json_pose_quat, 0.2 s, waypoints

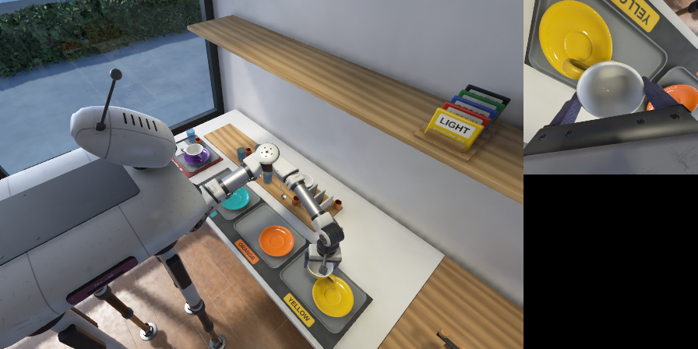R 553 -388 129, -1 0 -100, -72 70 1, 101. Base. Camera 71 -587 1123, 46 52 -72, 76 -66 1
{"arm": {"position": [0.553, -0.388, 0.129], "rotation": [0.002, 0.389, -0.921, -0.002], "gripper": 0.101}, "base": [0.000, 0.000, 0.000]}

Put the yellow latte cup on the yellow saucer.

{"arm": {"position": [0.553, -0.388, 0.130], "rotation": [0.002, 0.384, -0.923, -0.002], "gripper": 0.091}, "base": [-0.009, -0.056, -0.002]}
